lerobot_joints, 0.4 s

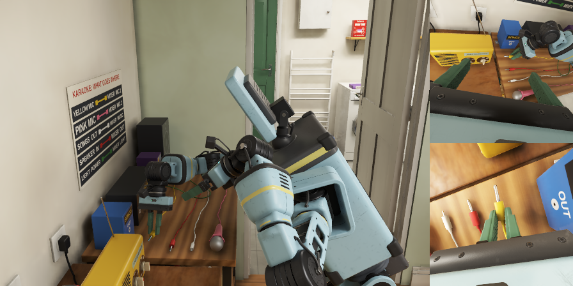R joints 111 5 -69 72 79 -83 -21, 583 81 51, 5 38 -92, 99 -11 0, 15. L joints 106 77 -18 141 96 -85 -133, 400 274 310, 73 -34 -59, -36 -93 9, 110. Torso joints 306. Base. Camera 279 1220 725, 7 -95 -29, -100 -7 -1
{"right_j1.pos": 110.9, "right_j2.pos": 4.7, "right_j3.pos": -69.1, "right_j4.pos": 71.7, "right_j5.pos": 79.2, "right_j6.pos": -83.1, "right_j7.pos": -20.7, "right_grip.pos": 13, "left_j1.pos": 105.8, "left_j2.pos": 76.9, "left_j3.pos": -18.3, "left_j4.pos": 140.9, "left_j5.pos": 96.3, "left_j6.pos": -85.0, "left_j7.pos": -133.3, "left_grip.pos": 100, "t1.pos": 306.0, "forward.pos": 0.0, "left.pos": 0.0, "turn_left.pos": 0.0}

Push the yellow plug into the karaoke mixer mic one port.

{"right_j1.pos": 112.5, "right_j2.pos": 10.6, "right_j3.pos": -68.9, "right_j4.pos": 81.9, "right_j5.pos": 76.2, "right_j6.pos": -84.4, "right_j7.pos": 0.9, "right_grip.pos": 0, "left_j1.pos": 105.4, "left_j2.pos": 77.2, "left_j3.pos": -18.2, "left_j4.pos": 141.0, "left_j5.pos": 96.2, "left_j6.pos": -84.6, "left_j7.pos": -133.3, "left_grip.pos": 100, "t1.pos": 307.5, "forward.pos": 0.1, "left.pos": 0.0, "turn_left.pos": 0.0}
